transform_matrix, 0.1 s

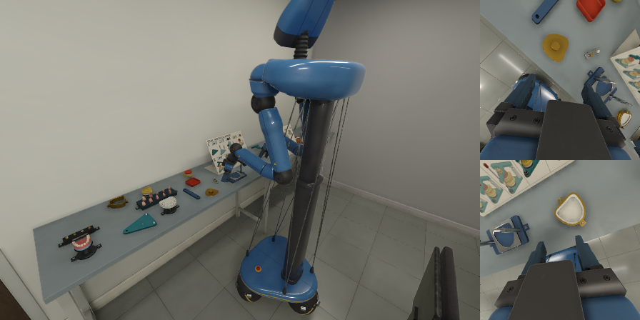R 374 -240 990, 43 4 -90, -21 -97 -14, 60. L 343 223 1015, 42 1 -91, 54 -81 24, 94. Base. Camera -467 978 1622, 61 -68 -41, -74 -67 1
right matrix: 0.880 -0.211 0.425 0.374 -0.251 -0.967 0.041 -0.240 0.403 -0.143 -0.904 0.990; gripper: 0.060
left matrix: 0.729 0.537 0.425 0.343 0.589 -0.808 0.011 0.223 0.349 0.242 -0.905 1.015; gripper: 0.094
base: 0.000 0.000 0.000

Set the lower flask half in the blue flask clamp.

right matrix: 0.903 -0.073 0.423 0.391 -0.114 -0.991 0.072 -0.250 0.414 -0.114 -0.903 0.977; gripper: 0.032
left matrix: 0.729 0.537 0.425 0.342 0.589 -0.808 0.011 0.223 0.349 0.242 -0.905 1.015
